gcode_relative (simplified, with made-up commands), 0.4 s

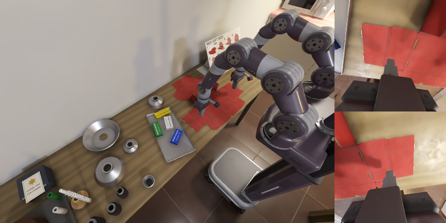R 427 -191 59, -8 0 -100, -1 -100 0, 0. L 430 178 59, -10 0 -100, 0 -100 0, 0. Base. Camera 128 723 844, 46 -40 -79, -66 -75 -1

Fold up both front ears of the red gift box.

T1 G91 G1 X-70.0 Y-18.6 Z-28.2 A0.3 B2.3 C-0.1 S0.0
T2 G91 G1 X-70.8 Y17.5 Z-27.1 A-0.3 B2.1 C0.0 S0.5
